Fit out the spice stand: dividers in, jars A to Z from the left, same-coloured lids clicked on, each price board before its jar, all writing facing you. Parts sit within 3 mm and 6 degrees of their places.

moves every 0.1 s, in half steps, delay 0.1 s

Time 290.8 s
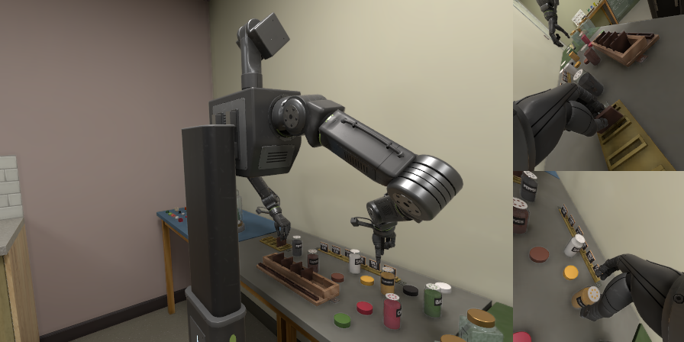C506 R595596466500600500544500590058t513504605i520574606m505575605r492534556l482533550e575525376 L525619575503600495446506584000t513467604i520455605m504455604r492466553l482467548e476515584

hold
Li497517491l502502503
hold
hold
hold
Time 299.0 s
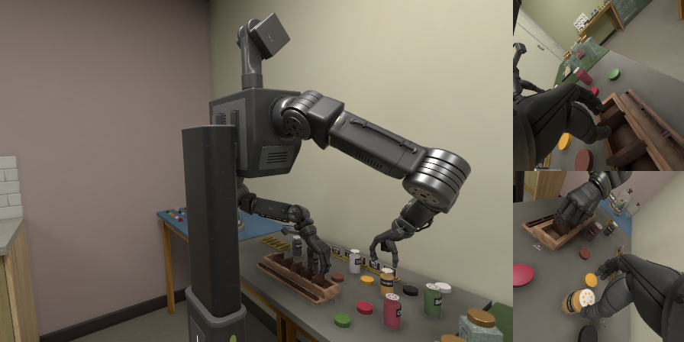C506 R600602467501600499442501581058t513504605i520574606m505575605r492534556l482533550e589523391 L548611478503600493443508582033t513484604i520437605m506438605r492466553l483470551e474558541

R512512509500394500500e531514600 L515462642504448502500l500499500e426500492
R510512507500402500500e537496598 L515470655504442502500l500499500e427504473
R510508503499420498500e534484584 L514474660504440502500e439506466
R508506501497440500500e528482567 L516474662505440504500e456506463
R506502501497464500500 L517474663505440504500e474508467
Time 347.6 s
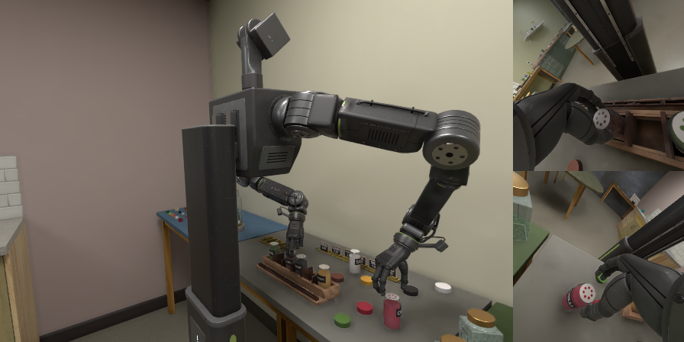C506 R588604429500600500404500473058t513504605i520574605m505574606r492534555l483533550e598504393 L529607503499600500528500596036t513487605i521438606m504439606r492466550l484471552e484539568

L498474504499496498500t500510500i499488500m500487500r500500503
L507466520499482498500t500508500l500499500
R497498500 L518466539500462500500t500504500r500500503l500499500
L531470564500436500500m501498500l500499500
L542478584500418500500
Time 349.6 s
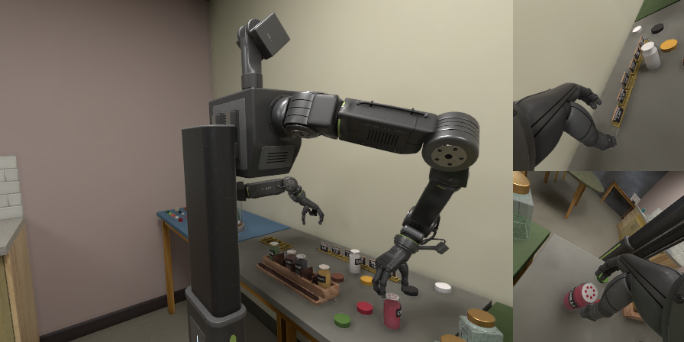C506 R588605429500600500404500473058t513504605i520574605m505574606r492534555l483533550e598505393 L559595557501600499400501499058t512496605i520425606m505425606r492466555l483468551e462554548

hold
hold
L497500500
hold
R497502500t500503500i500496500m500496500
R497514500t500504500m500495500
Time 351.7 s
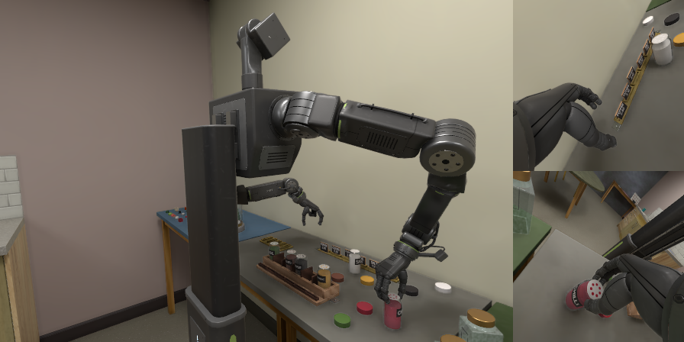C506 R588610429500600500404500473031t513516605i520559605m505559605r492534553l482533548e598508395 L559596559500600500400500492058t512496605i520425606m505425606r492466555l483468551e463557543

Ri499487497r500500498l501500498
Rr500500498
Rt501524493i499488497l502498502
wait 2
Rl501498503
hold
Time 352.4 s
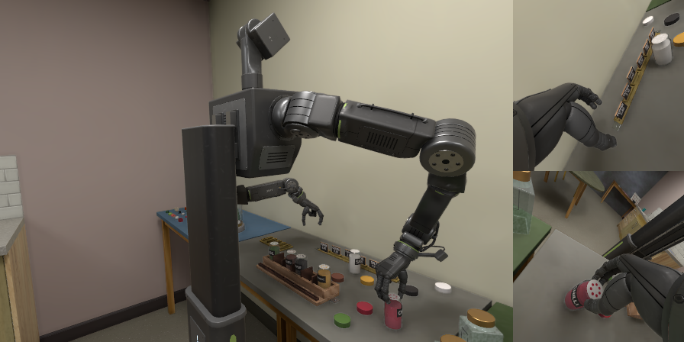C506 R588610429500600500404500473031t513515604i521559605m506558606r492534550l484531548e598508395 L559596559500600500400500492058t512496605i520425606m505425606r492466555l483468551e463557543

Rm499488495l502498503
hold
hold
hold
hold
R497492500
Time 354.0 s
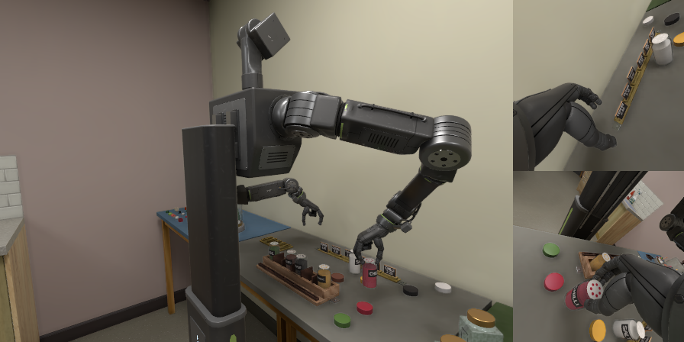C506 R584597464500600500404500528030t513515604i521559605m505558605r492534550l485529552e602506403 L559596559500600500400500492058t512496605i520425606m505425606r492466555l483468551e463556543

R425450648503584500500e520484568
R414452634503582500500e521474580
R404452619503576500500e512494571
R388454606504574502500e495542549
R373452597505574504500
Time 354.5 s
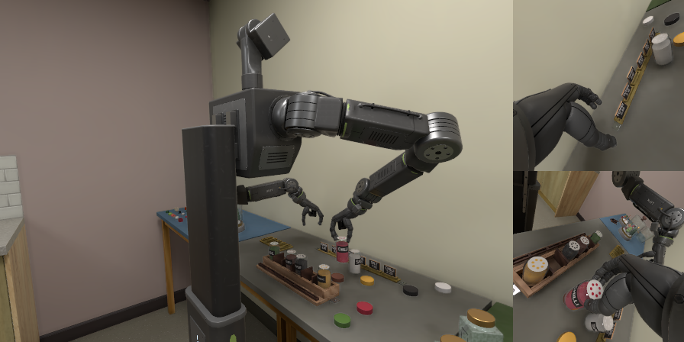C506 R569588490502600498433503574030t513515604i520559605m505558605r492534550l485529552e605503416 L559596559500600500400500492058t512496605i520425606m505425606r492466555l483468551e463557543

R361452591507578502500
R356452585507578500500
R356460575507578500500
R358470568507574500500
R370488557506566501500e398622593
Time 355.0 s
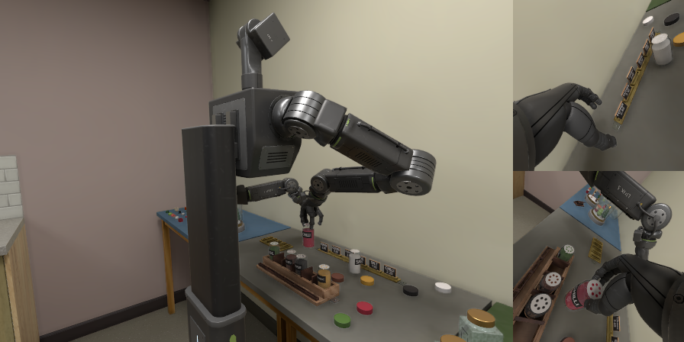C506 R542581507500600498475502597030t513515604i520559605m505558605r492534550l485529552e598524426 L559596559500600500400500492058t512496605i520425606m505425606r492466555l483468551e463557543

R382510547504558499500e394604586
R407534533504544499500
R433552521503530500500
R459558512503518500500
R478558504
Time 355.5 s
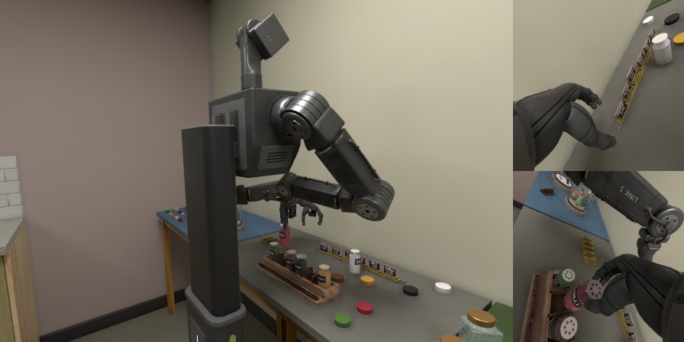C506 R523585515500600500508500600030t513515604i520559605m505558605r492534550l485529552e579544441 L559596560500600500400500492058t512496605i520425606m505425606r492466555l483468551e463556543

R490546500
R496530498
hold
hold
hold
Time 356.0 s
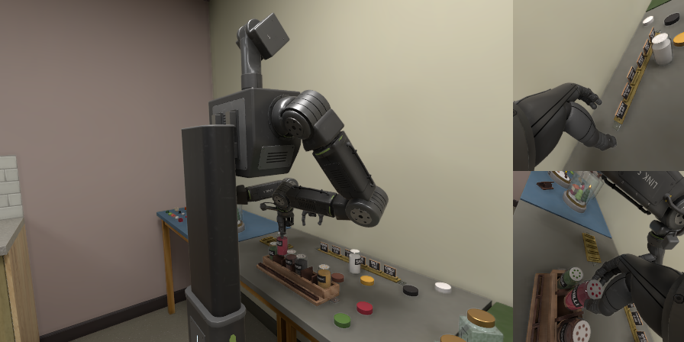C506 R521593516500600501510499599030t513515604i520559605m505558605r492534550l485529552e574548440 L559596559500600500400500492058t512496605i520425606m505425606r492466555l483468551e463556543

hold
hold
hold
R500498497
R501498494
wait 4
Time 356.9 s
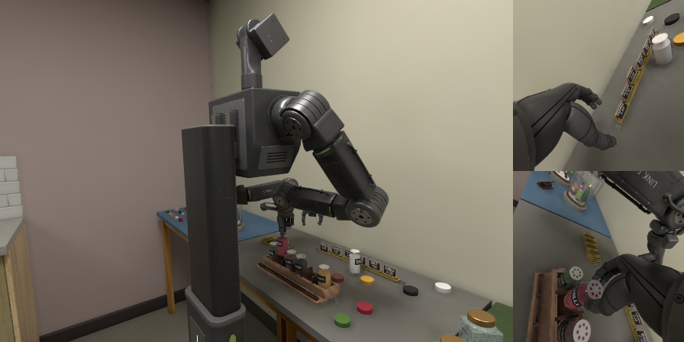C506 R522593515500600501510499599030t513515604i520559605m505558605r492534550l485529552e575548439 L559596559500600500400500492058t512496605i520425606m505425606r492466555l483468551e463556543

hold
R500500497499494498500
R499502496497490500500
R499506496
R498510497
R499512498
R499514498
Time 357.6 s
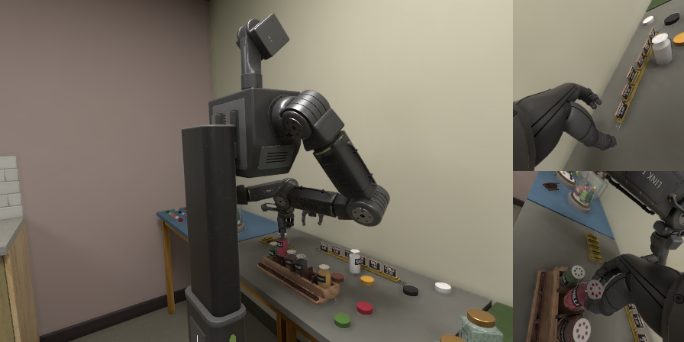C506 R521594515500600500506500600030t513515604i520559605m505558605r492534550l485529552e575547440 L559596559500600500400500492058t512496605i520425606m505425606r492466555l483468551e463556543

R499514498e501498502
R499514498e501498502
R500514497e501500502
R500514497
R500514497
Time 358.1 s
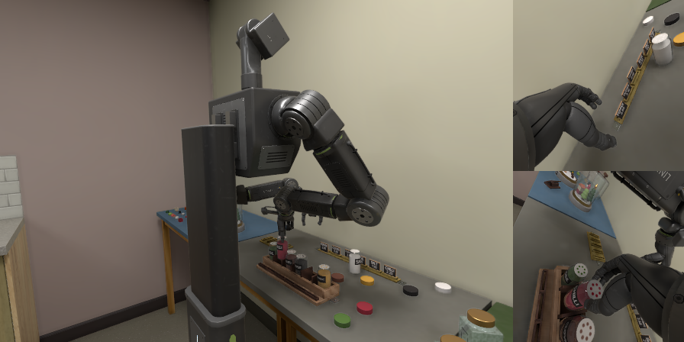C506 R521597515500600499506501600030t513515604i520559605m505558605r492534550l485529552e575548440 L559596559500600500400500492058t512496605i520425606m505425606r492466555l483468551e463556543

R499512498
R499512498
R498514497
R498514497
R498514497
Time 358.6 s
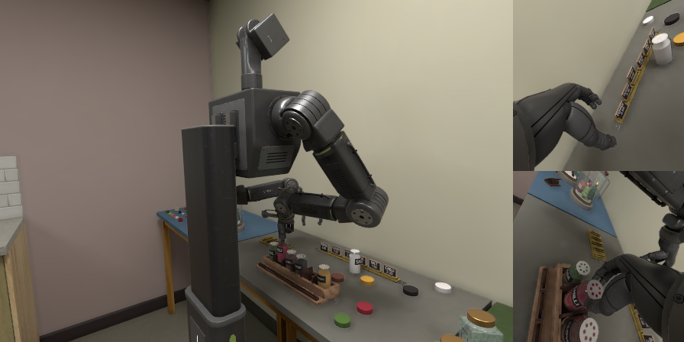C506 R522600515500600499506501600030t513515604i520559605m505558605r492534550l485529552e575548439 L559596559500600500400500492058t512496605i520425606m505425606r492466555l483468551e463557543

R499514498
R500514497
R500514497
R500514497
R499514498
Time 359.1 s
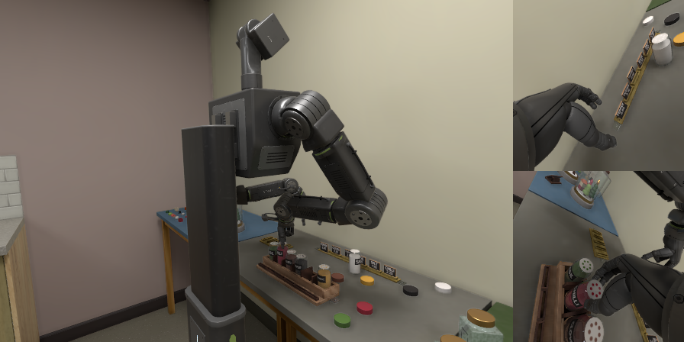C506 R521603515500600499506501600030t513515604i520559605m505558605r492534550l485529552e574549439 L559596559500600500400500492058t512496605i520425606m505425606r492466555l483468551e463557543

R499514498
R499514498
R499512498
R499508498
hold
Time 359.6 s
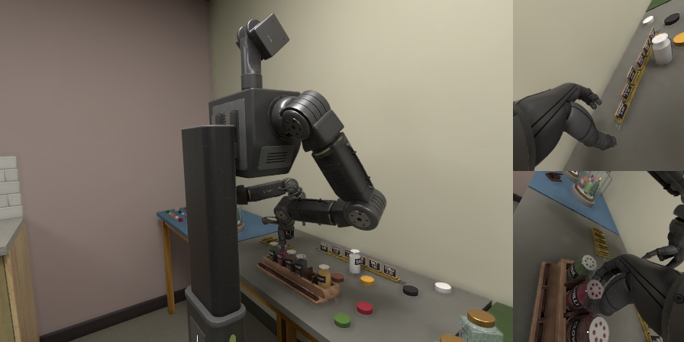C506 R521606515500600499506501600030t513515604i520559605m505558605r492534550l485529552e573550438 L559596559500600500400500492058t512496605i520425606m505425606r492466555l483468551e463557543

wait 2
Rt501523494l500500501
R500500497t500511498i499495499m500494498
R500502497t500499500i500501500m500500501l501500500
Rm500501500l500500499
Rt500499500i500502500m500502500
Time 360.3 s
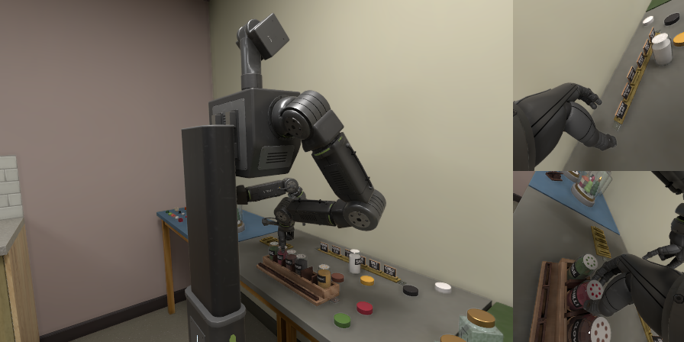C506 R522607515500600499506501600033t513513604i520560605m505559606r492534550l485528552e572550438 L559596559500600500400500492058t512496605i520425606m505425606r492466555l483468551e463557543

Rt500499500i500502500m500503500
R499498498t500498500i500504500m500504500
R499486498t500493500i500509500m500510500r500500502l500501500
R502472496t500489500i500514500m500514499l500502501
R522466486500506500500t500487500i500515500m500516499l499503499e524486489
R549466472500514500500t500492500r499500502l500502499e536480468 L501498494
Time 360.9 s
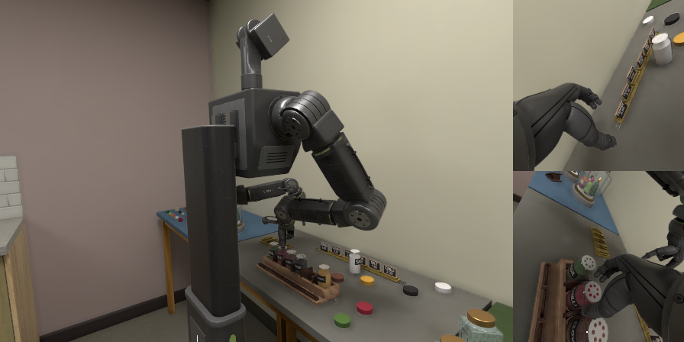C506 R522605515500600499506501600054t513505605i521572606m505571606r492534552l483530552e573550438 L559596559500600500400500492058t512496605i520425606m505425606r492466555l483468551e463557543

R586472457500524500500i499505500l500501500e546472442 L508500481500506500500e512506486
R614480445502530499500m501502500l500501500e551466418 L520500464500512500500e526514468
R633486436502536499500r500500502e551460403 L535502438500522500500e544522446
R640488430502538499500e548454398 L551504413500532500500e555522447
R644488428500538500500r500500502e543448399 L563506391500540500500e564516459
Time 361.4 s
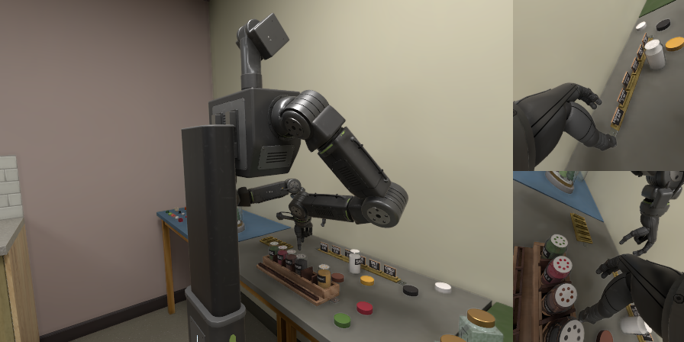C506 R540600506500600500523500597068t513499605i520580606m506580605r492534554l483532551e581545427 L562597554500600500400500500058t512496605i520425606m505425606r492466555l483468551e466558539

R645488429500538500500e539444402 L570508378502546499500e570506476
R643488430500538500500e532442407 L575508372502548499500e575500490
R643488430500540500500e526440412 L576508369502550499500e582494495
R643488430499540498500e521440419 L576508369500550500500e589486507
R643488430499540498500e516440425 L576508369500550500500e594482501
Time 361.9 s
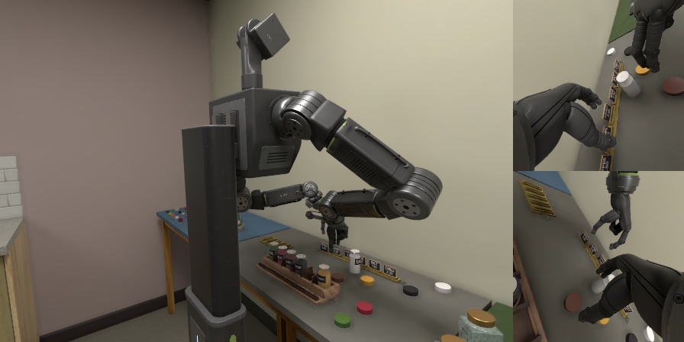C506 R569598493499600500548500588068t513499605i520580606m506580605r492534555l483532551e589534407 L577599530500600501405500530058t512496605i520425606m505425606r492466555l483468551e480560534

R643486430500538497500e512442433 L570510378500546500500e594480491
R642488432502538499500e509444440 L560514394500540500500
R643488430502538499500 L543522424499530498500
R642486432502540499500 L523530455e541488491
R634488435499538498500 L510526480e520492500
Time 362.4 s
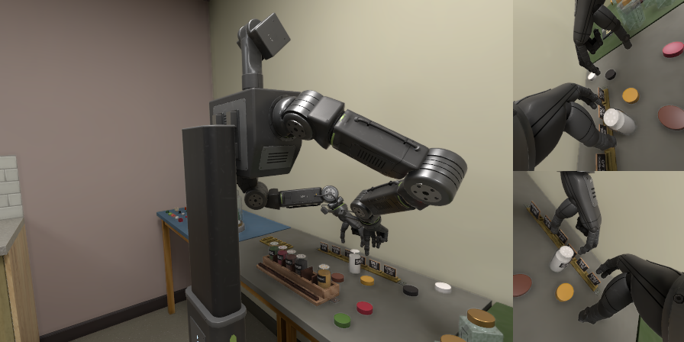C506 R598596479499600501569500573068t513499605i520579606m506580605r492534555l483532551e591522394 L589602509500600501417499555058t512496605i520425606m505425606r492466555l483468551e497557532

R623490441499534498500
R598498453499528498500
R572504465499520498500
R540508480
hold
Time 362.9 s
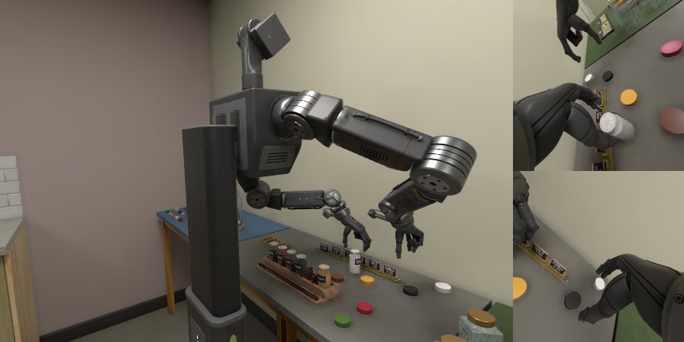C506 R619596469500600500582500557068t513499605i520580606m506580605r492534555l483532551e591516389 L590605507500600500418500557058t512496605i520425606m505425606r492466555l483468551e499556532

hold
hold
R497498500
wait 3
R497498502
R495498504
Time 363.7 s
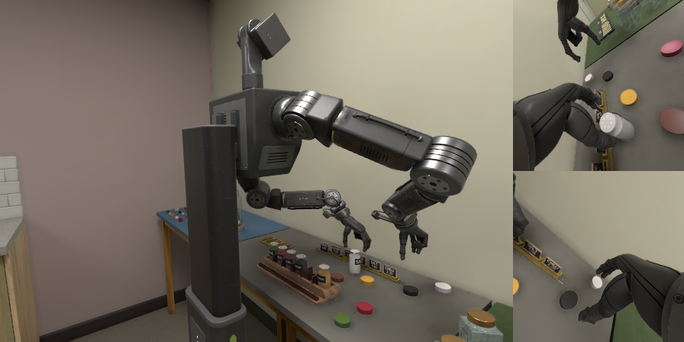C506 R621596468500600500583500556068t513499605i520580606m506580605r492534555l483532551e591516389 L590605507500600500418500557058t512496605i520425606m505425606r492466555l483468551e499556532

hold
hold
hold
hold
L496510501t500496500i500504500m500505500l500499499
L496522501
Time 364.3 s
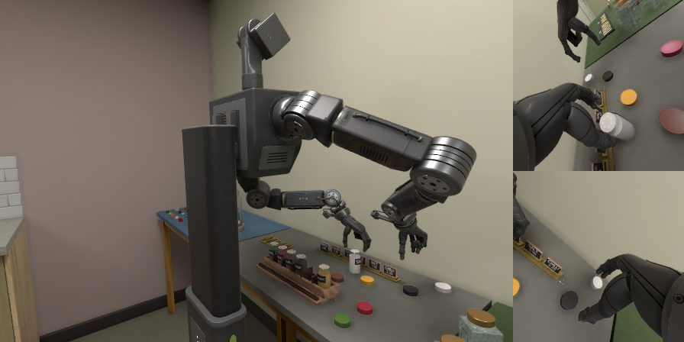C506 R620596469500600500583500556068t513499605i520580606m506580605r492534555l483532551e591516389 L590605507500600500418500557058t512496605i520425606m505425606r492466555l483468551e499556532

L496528501t500496500i500504500
L498524501t500496500i500504500m500506500
L498516501t500496500i500505500
L500508500m500506500
L497504500t500496500i500505500m500506500
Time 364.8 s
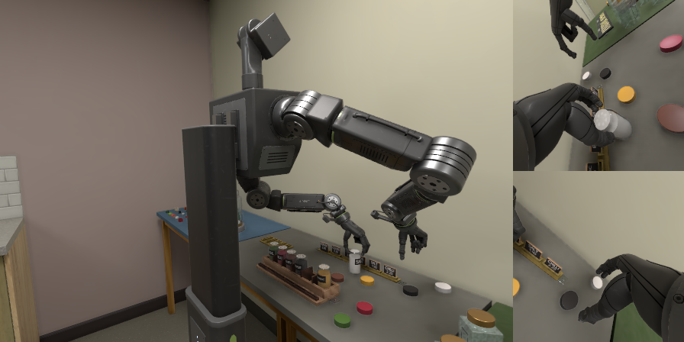C506 R620596469500600500583500556068t513499605i520579606m506580605r492534555l483532551e591516389 L590609507500600500418500557044t513490605i520433606m505434606r492466555l482467550e499556531

Lt500496500i500505500m500506500
Lt500496500i500506500m500506500
Lt500496500i500506500m500506500
Lt500500499i500506500m500501499
Li500506500
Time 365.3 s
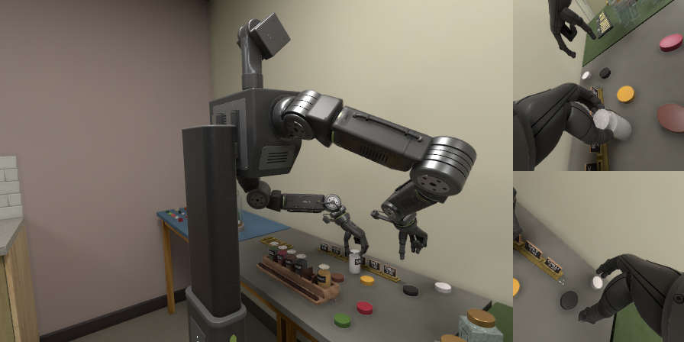C506 R620596469500600500583500556068t513499605i520580606m506580605r492534555l483532551e591516389 L590610507500600500418500557034t513487605i520440606m505441606r492466555l482467550e499556531

Lt501487498i499505498m500507497
Lt502474495i499510497m499513496r500500498l500500498
Lt502477496i499507498m499511497
Lt502477495i499509498r500500497l501500498
Lt501476494i498511497m500512496l501500498
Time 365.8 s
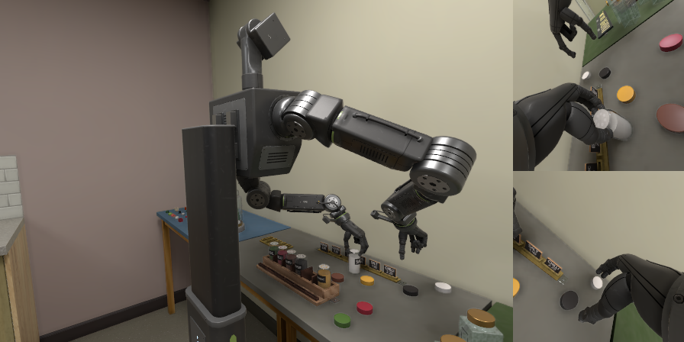C506 R620596469500600500583500556068t513499605i520580606m506580605r492534555l483532551e591516389 L590610507500600500418500557031t513485604i520441605m505442605r492466553l482467548e499556531

Lr500500498
Lr500500498l502502502
Li499511497
hold
Ll501502502
Ll501502502
Lm500513495l501502503
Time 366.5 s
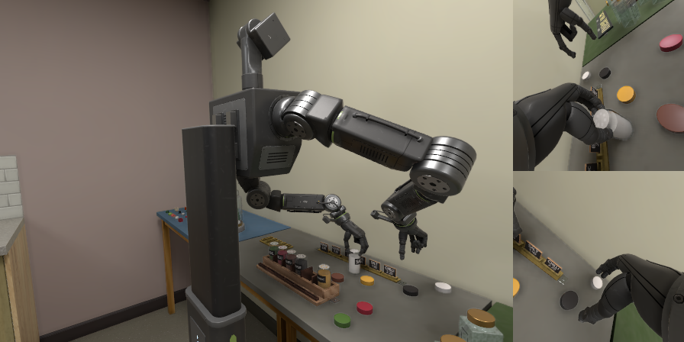C506 R620596469500600500583500556068t513499605i520579606m506580605r492534555l483532551e591516389 L590610507500600500418500557031t513485605i520442605m505442605r492466551l484470550e499556531

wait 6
L497500502
hold
hold
L496492501
L494482499500504500500
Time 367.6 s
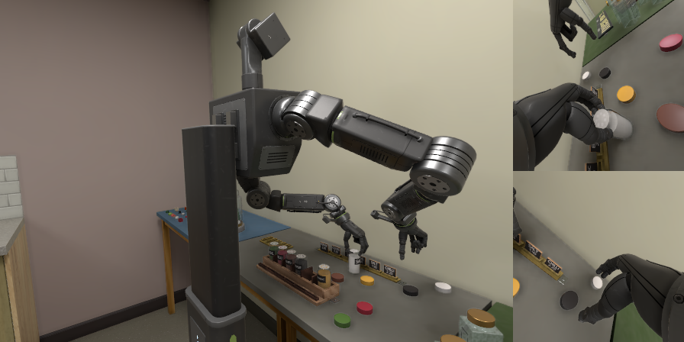C506 R620596469500600500583500556068t513499605i520579606m506580605r492534555l483532551e591516389 L590610507500600500418500557031t513485605i520442605m505442605r492466551l485472552e499556531

L479468489500520500500e495494524
L459458476500540500500e494488548
L432452461500566500500e491482560
L411452450500586500500e496474574
L396452443498600501500e502470572
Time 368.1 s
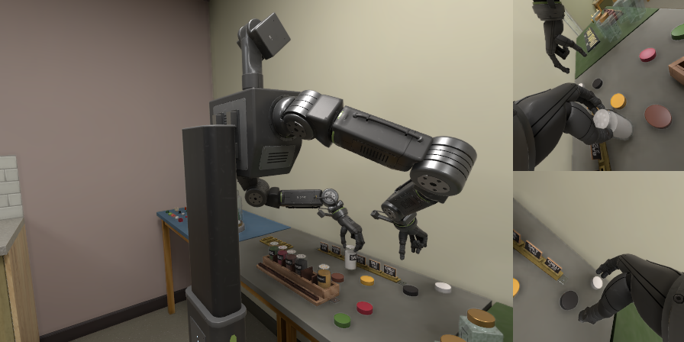C506 R620596469500600500583500556068t513499605i520580606m506580605r492534555l483532551e591516389 L584603504501600501433500574031t513485605i520442605m505442605r492466551l485472552e498555536

L390452438500608503500e517458575
L386452436500610503500e536444576
L386452436500612503500e554428574
L384452438498612504500e571416566
L384456440498610504500e583410550
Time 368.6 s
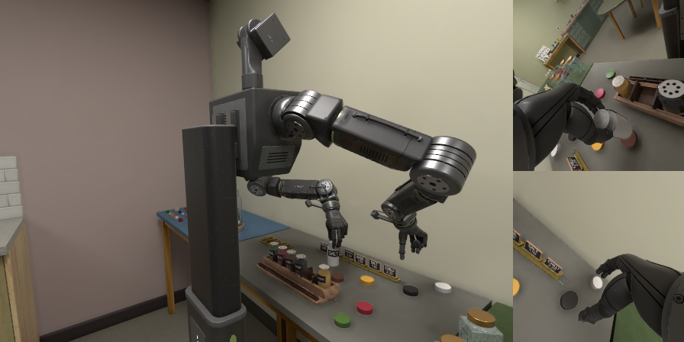C506 R620596469500600500583500556068t513499605i520579606m506580605r492534555l483532551e591516389 L564594491502600501498499600031t513485605i520442605m505442605r492466551l485472552e501547551

L390468446499602506500e588414529
L404484453501590504500e584424508
L430506468501564504500e562452493
L455524481500540503500e535480486
L477526493
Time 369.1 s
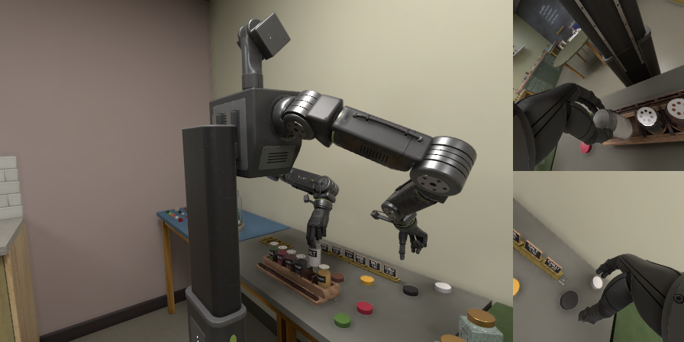C506 R620596469500600500583500556068t513499605i520579606m506580605r492534555l483532551e591516389 L546590481501600501555499583031t513485605i520442605m505442605r492466551l485472552e516532556

hold
L494508499
hold
L497500500
hold
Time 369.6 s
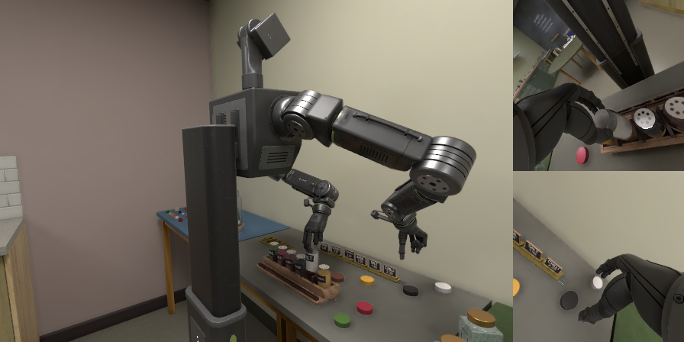C506 R620596469500600500583500556068t513499605i520579606m506580605r492534555l483532551e591516389 L544593481500600500560500580031t513485605i520442605m505442605r492466551l485472552e518532555

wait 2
L497498502499502498500
L495500504496508495500
L495504504495510494500
L494508502
L496510501
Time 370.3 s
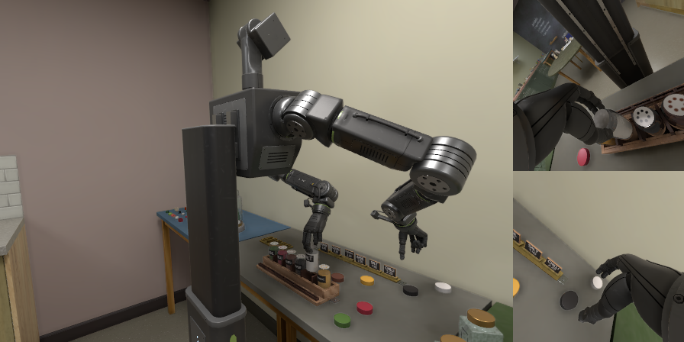C506 R620596469500600500583500556068t513499605i520579606m506580605r492534555l483532551e591516389 L544594481502600499562500578031t513485605i520442605m505442605r492466551l485472552e517532555

L497512500
L497512500
L497514500
L498514501
L497514502
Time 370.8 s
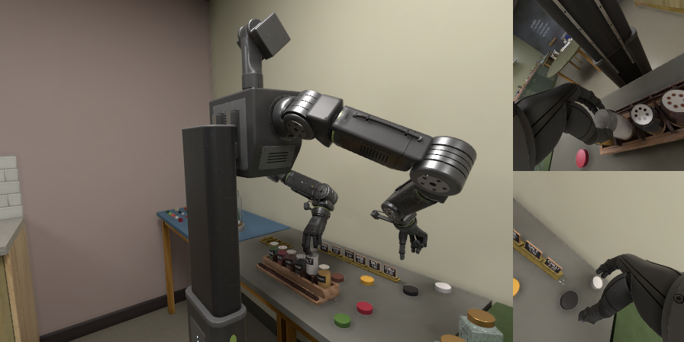C506 R620596469500600500583500556068t513499605i520580606m506580605r492534555l483532551e591516389 L544597481503600498563500577031t513485605i520442605m505442605r492466551l485472552e517533555

L496512501
L496512501
L497512500
L497514500
L497514500
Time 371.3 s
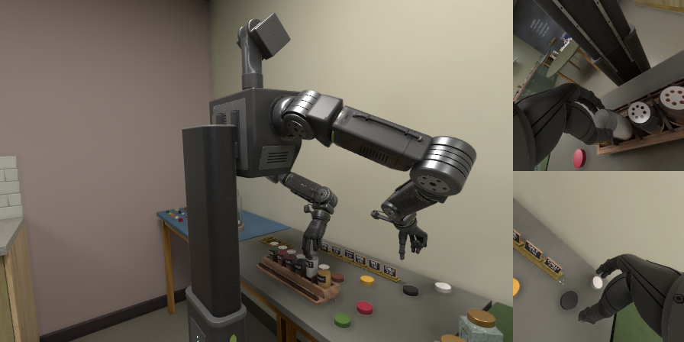C506 R620596469500600500583500556068t513499605i520580606m506580605r492534555l483532551e591516389 L544600481503600498563500577031t513485605i520442605m505442605r492466551l485472552e516534554

L497514500
L498512501
L498512501
L497512500
L496512501
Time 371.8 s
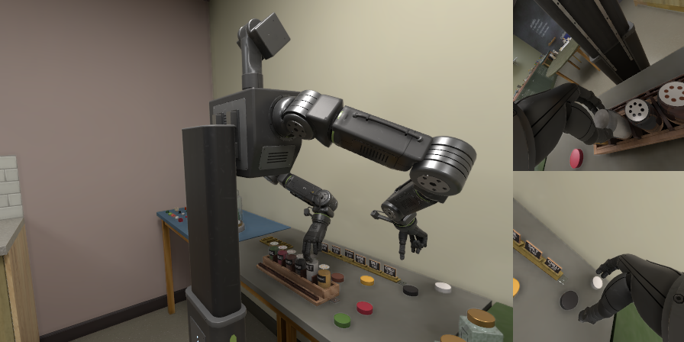C506 R620596469500600500583500556068t513499605i520580606m506580605r492534555l483532551e591516389 L544602481503600498563500577031t513485605i520442605m505442605r492466551l485472552e516535553

L496512501
L497514500
L497514500
L497514500
L498510501
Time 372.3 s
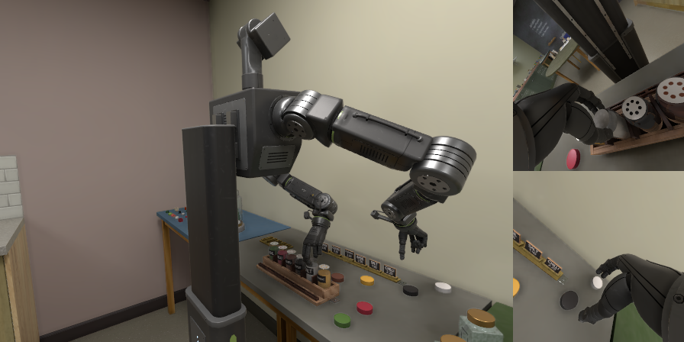C506 R620596469500600500583500556068t513499605i520579606m506580605r492534555l483532551e591516389 L544605481503600498563500577031t513485605i520442605m505442605r492466551l485472552e516536552

hold
L498502501499500498500
hold
hold
hold
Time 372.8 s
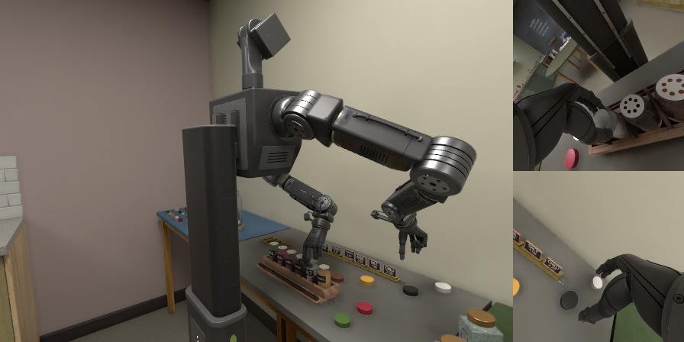C506 R620596469500600500583500556068t513499605i520580606m506580605r492534555l483532551e591516389 L544607481503600498563500577031t513485605i520442605m505442605r492466551l485472552e515537551

R512508503 Lt501482496i499508498m500510496
R531522504 L497500500t500494499i500503499m500503499
R559540508 Lt500501500i500499500m500499500
R583558510 Lt500501500
R604572514 Lt500501500i500498500m500498500
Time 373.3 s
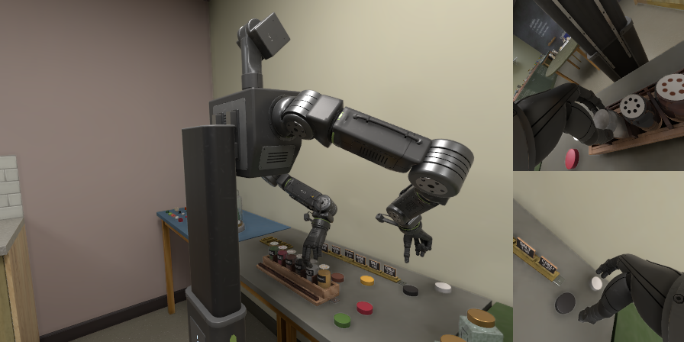C506 R626600469500600500583500556068t513499605i520579606m506580605r492534555l483532551e592518391 L544607481503600497563500577034t513487605i520441605m506441605r492466551l485472552e515537551

R615580515e519534591 L497498502t500502500i500497500m500498500
R614580514502502499500 L496486501t500504500i500493500m500493500r500500501l500499500
R603576512 L498474504500496500500t500505500i500493500m500492500r500500502l499499500
R573564510 L504466525500480500500t500502500l499498498
R545552506 L512466551500460500500t500499500l499498499
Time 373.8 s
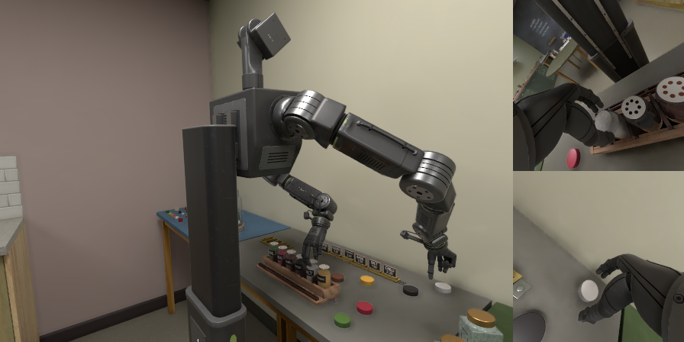C506 R647616472499600501583501556068t513499605i520579606m506580605r492534555l483532551e595524408 L544605481503600498562500578045t513492605i520434605m506433606r492466552l484471552e515536552

R520532503 L519472584501434502500r500500502l499497498
L524478607500414503500t500498500
L525484622500400503500
L522486627500392500500r499500502l500499500
L515488625500390500500
